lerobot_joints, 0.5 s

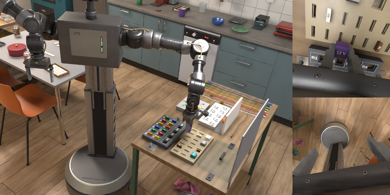R joints 138 26 -125 137 -52 22 -166, 379 -199 355, 0 0 -100, 0 -100 0, 110. L joints 70 87 -103 96 -57 -5 -22, 310 626 68, 0 1 -100, 86 -51 0, 27. Torso joints 896. Base. Camera 1693 430 1169, -83 -4 -55, -9 99 6
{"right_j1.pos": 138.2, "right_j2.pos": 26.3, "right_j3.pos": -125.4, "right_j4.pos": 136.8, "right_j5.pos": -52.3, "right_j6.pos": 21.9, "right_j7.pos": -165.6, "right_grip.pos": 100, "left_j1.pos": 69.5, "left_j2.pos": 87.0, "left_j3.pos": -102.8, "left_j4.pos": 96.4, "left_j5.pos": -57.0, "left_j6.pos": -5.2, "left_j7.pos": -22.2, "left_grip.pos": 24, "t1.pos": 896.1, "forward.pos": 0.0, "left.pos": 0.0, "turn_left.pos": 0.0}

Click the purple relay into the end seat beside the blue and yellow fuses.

{"right_j1.pos": 138.0, "right_j2.pos": 26.1, "right_j3.pos": -125.5, "right_j4.pos": 136.5, "right_j5.pos": -52.3, "right_j6.pos": 21.9, "right_j7.pos": -165.8, "right_grip.pos": 100, "left_j1.pos": 62.2, "left_j2.pos": 93.1, "left_j3.pos": -107.5, "left_j4.pos": 110.5, "left_j5.pos": -46.4, "left_j6.pos": -13.3, "left_j7.pos": -18.5, "left_grip.pos": 0, "t1.pos": 896.2, "forward.pos": 0.0, "left.pos": 0.0, "turn_left.pos": 0.0}
